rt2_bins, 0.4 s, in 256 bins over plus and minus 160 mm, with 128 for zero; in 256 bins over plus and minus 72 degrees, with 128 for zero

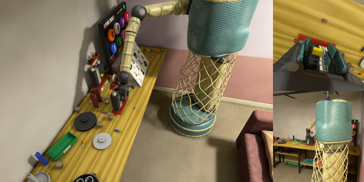R 854 27 120, 7 -6 -100, 68 73 1, 54. Base. Camera 1153 1057 1194, -27 -67 -69, -90 43 -7

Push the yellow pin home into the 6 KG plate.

0 109 145 142 128 128 128 133 128 128 128
